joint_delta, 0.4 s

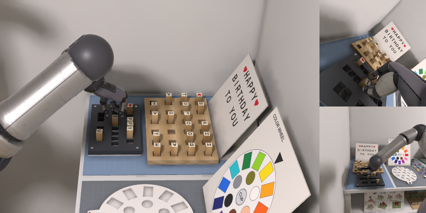R joints 131 20 48 117 -98 -74 128, 471 -57 51, 3 -1 -100, 78 -62 3, 12, tips 13 21 105, 12 55 106, 5 37 56, -8 35 49. Torso joints 647. Base. Camera -194 -986 927, 53 60 -60, 77 -64 4

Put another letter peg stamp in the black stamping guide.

R536578470474519489351503t500500500i500503499m500501504r500499505 B500500500
